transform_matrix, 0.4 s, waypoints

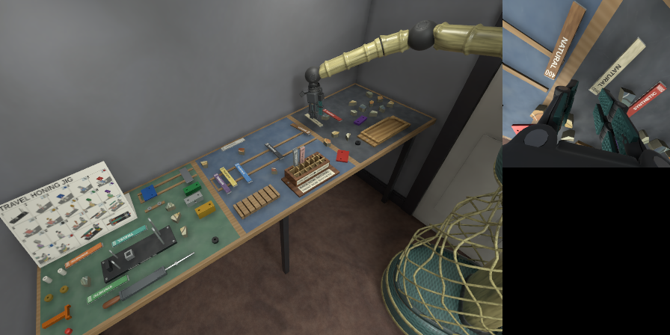R 940 -232 95, -15 0 -99, -6 -100 1, 38. Base. Camera 415 940 954, 49 -52 -71, -80 -59 -11
matrix: 0.987 -0.057 -0.148 0.940 -0.058 -0.998 0.002 -0.232 -0.148 0.006 -0.989 0.095; gripper: 0.038
base: 0.000 0.000 0.000

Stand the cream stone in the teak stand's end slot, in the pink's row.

matrix: 0.907 -0.421 0.018 0.971 -0.421 -0.907 -0.011 -0.278 0.021 0.003 -1.000 0.075
